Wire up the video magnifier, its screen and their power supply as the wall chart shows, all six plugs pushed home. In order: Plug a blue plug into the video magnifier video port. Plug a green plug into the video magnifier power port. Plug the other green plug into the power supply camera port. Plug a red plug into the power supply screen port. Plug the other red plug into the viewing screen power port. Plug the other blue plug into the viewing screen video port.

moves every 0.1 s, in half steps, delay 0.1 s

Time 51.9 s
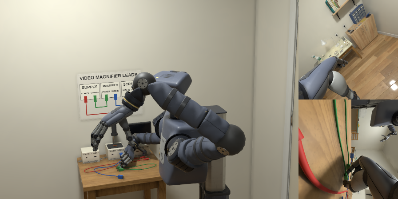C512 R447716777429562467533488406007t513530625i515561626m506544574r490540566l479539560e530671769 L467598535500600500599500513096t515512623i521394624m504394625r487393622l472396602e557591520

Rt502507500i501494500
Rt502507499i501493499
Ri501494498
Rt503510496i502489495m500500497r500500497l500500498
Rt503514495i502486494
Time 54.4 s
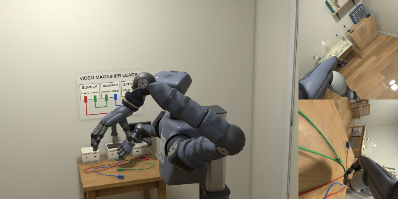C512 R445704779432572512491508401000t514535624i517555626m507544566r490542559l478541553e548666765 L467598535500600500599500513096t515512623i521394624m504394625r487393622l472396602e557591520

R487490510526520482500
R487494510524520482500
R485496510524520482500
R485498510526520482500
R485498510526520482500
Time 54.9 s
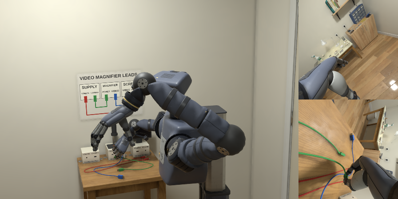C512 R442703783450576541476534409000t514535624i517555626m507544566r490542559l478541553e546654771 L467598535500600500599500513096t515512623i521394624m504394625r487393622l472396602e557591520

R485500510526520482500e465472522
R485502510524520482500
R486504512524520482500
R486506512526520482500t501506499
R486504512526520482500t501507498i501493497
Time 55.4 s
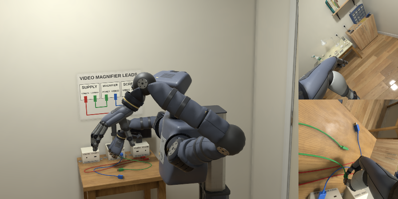C512 R439703787473570566468558425000t514535624i517555626m507544566r490542559l478541553e536646777 L467598535500600500599500513096t515512623i521394624m504394625r487393622l472396602e557591520

R488506512526520482500i501493498
R488506514526520482500
R488508514524520482500t500507498
R488508514524520482500i501492497
R488510514526520482500i501493497
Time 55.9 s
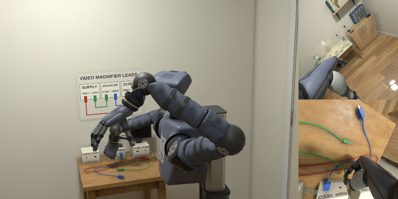C512 R436704791498555583468579447000t513535624i517555626m507544566r490542559l478541553e518637781 L467598535500600500599500513096t515512623i521394624m504394625r487393622l472396602e557591520

R490510514526520482500
R490510516526518482500i501494498
R490512516524518482500e417484484
R488512516524520482500t502506498e420496480 Le500502500
R490512516524520482500
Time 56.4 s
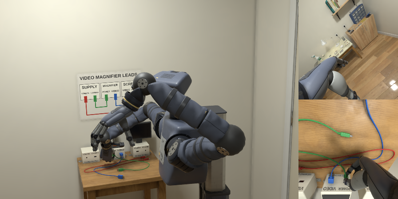C512 R435706796522532592475593473000t513535624i517555626m507544566r490542559l478541553e495630780 L467598535500600500599500513096t515512623i521394624m504394625r487393622l472396602e557592520

R492514513524518482500t502507498i501492497
R490508514520516487500t501508498i501491497r500501499
R494508511517512489500t501506499i501493498e454516479
R498508512511508492500e474518486
R498508512505504495500
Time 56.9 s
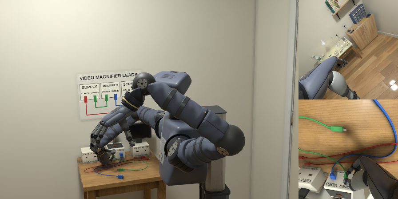C512 R433709800539511592486599494000t513534624i517555626m507544566r490542558l478541553e477632774 L467598535500600500599500513096t515512623i521394624m504394625r487393622l472396602e557592520

Rt501507498r499499501
hold
hold
hold
hold
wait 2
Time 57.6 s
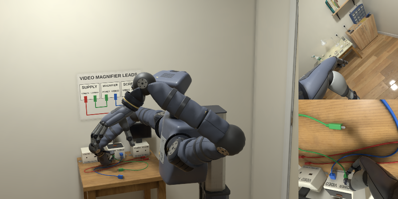C512 R433709801540509591487599496000t513535624i517555626m507544566r490541559l478541553e476634773 L467598535500600500599500513096t515512623i521394624m504394625r487393622l472396602e557591520

R497502507500504502500
R496504511500506502500
R498504510
R499502508
R499502508
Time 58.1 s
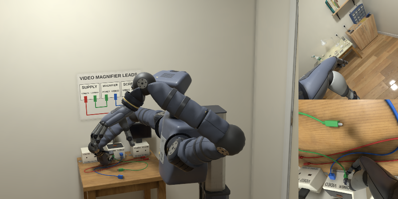C512 R432710803542509590486599496000t514535624i517555626m507544566r490541559l478541553e475634772 L467598535500600500599500513096t515512623i521394624m504394625r487393622l472396602e557591520

R499500508t501507498
Rt501508498i501492497r500501499
Rt501510497i501490496m500501499r500501498l500500499
Rt501511497i501489496m500501498
Rt501512496i501488495r500501498l500500498
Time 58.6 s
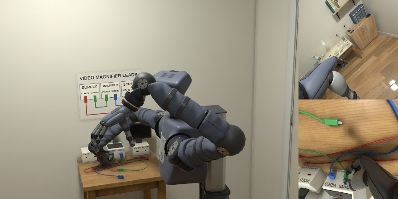C512 R432710803542509590486599496000t514535624i517555625m506544565r490542558l478541553e474634772 L467598535500600500599500513096t515512623i521394624m504394625r487393622l472396602e557591520

Rt501514495i502487495m500500498
Rt501514496
R501500506t502517495i503484494
R502500510t503526489i505475488l501500501
R500500516498500498500t504530486i506471484l501500500
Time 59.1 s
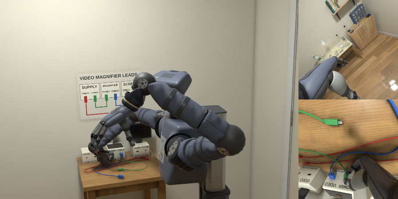C512 R432710803542509590486599496000t514535624i517554625m507545563r490543556l478541551e475634772 L467598535500600500599500513096t515512623i521394624m504394625r487393622l472396602e557591520

R501500520t503531486i505470484 L500498502
R499500522498500498500
R498500525
R498502525
Rt504530486
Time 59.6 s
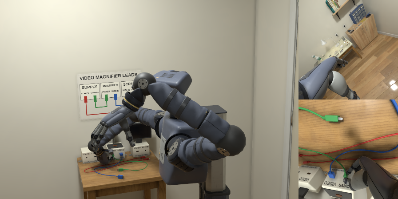C512 R432710805542511590488599494000t515536624i517554625m507545563r490543556l478541551e475634772 L467598535500600500599500513096t515512623i521394624m504394625r487393622l472396602e557591520

hold
hold
R501502506504500501500
R501500494
R501500494504500501500
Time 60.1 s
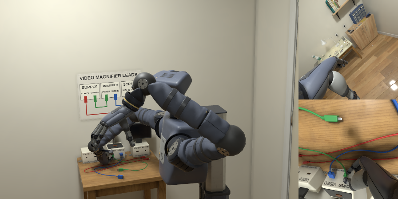C512 R432710805542510590487599495000t515537624i517555626m507545563r490543556l478541551e474635772 L467598535500600500599500513096t515512623i521394624m504394625r487393622l472396602e557591520

Rt505527489i505472486r500500499l500501500
Rt504519493i503480491m500501499
Rt504515495i503483493
Rt504519493i503480491
Rt505522491i503477489
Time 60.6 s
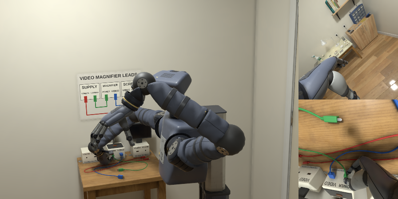C512 R432710805542509590486599497000t514536624i519555626m507546562r490543556l478542551e475635772 L467598536500600500599500513096t515512623i521394624m504394625r487393622l472396602e556591520

Rt504525489i501474487
Rt505528487i501472485
Rt506531486i504470484
R498500500t507530486
R497500507
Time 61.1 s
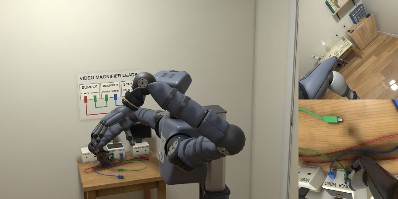C512 R432710805542509590487599497000t513536624i517554626m507546562r490543556l478542551e475635772 L467598536500600500599500513096t515512623i521394624m504394625r487393622l472396602e557591520

R497498507t503516494i502484493
R498496500t499500500i500499500
R500496498t499498500i500501500
Rt500497500i501502500
Rt500496500i500502499
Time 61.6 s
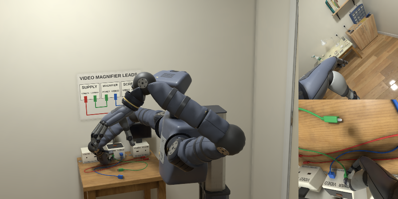C512 R432710805542509590487599497002t513535624i516557626m507546562r490543556l478542551e475635772 L467598536500600500599500513096t515512623i521394624m504394625r487393622l472396602e557591520

Rt500493500i499508499m500499503r500499502l500499501
Rt501494500i498509499r500497503l501498505
Rm500498507r500498506l500498503
Ri499503500m500497506r500499504l501498506
R500498498t501500500i500499500m500499507r500500503
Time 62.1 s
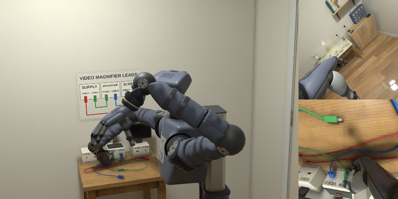C512 R432709805542509590486599497012t514528624i515567625m507544567r490540560l478540554e475635772 L467598535500600500599500513096t515512623i521394624m504394625r487393622l472396602e557591520

R497496494r500500502l501499504
R494494489m500501504r500500502
R491494479498500500500r500500502l500500502
R490492475492496503500r500500502
R492490475487488508500r500500502
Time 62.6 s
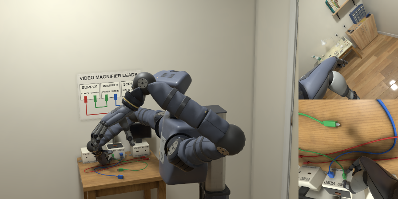C512 R430708801542510590486599495011t515528624i515566625m507543574r490540564l479539559e474634772 L467598535500600500599500513096t515512623i521394624m504394625r487393622l472396602e557591520

R497486478482484513500r500500502
R499480480478482515500
R501476482474480516500
R504472485474478516500
R510472488474478516500
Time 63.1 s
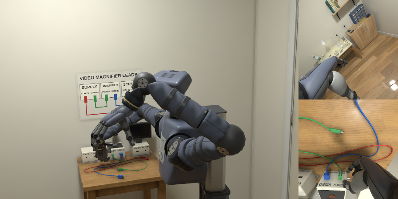C512 R429704796524532592476593473011t515528624i515566625m507543574r490540566l478539560e486631777 L467598535500600500599500513096t515512623i521394624m504394625r487393622l472396602e557591520

R516476485474478516500
R520482483476478516500
R521488481476480516500e580510508
R521494481474480514500e580516504
R522496483474478514500
